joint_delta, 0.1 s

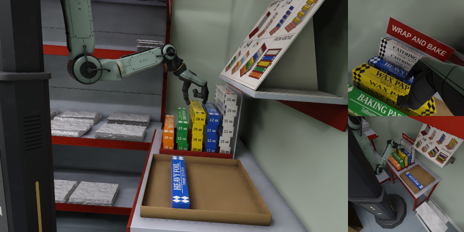R joints 17 -1 109 -17 -66 40, 574 -187 1001, 24 3 -97, 60 -79 12, 35, tips 19 20 149, 20 94 150, 8 53 86, -13 48 78. Torso joints 827. Base. Camera -382 -790 1210, 77 59 -25, 62 -78 7

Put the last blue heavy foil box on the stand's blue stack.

R563461556542487426499t500500500i500499500m500499503r500500502 B500500500
